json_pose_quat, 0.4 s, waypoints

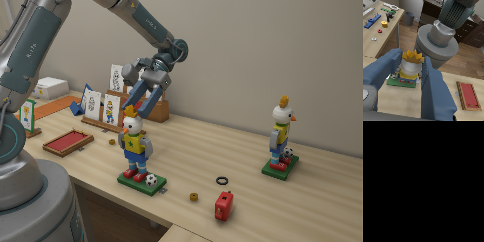R 363 91 999, -73 -44 -53, -54 84 5, 48. Camera 258 -709 1329, 29 86 -43, 94 -33 -3
{"arm": {"position": [0.363, 0.091, 0.999], "rotation": [0.472, 0.257, -0.835, 0.115], "gripper": 0.048}}

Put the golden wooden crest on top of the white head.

{"arm": {"position": [0.362, 0.092, 1.000], "rotation": [0.470, 0.258, -0.837, 0.113], "gripper": 0.063}}
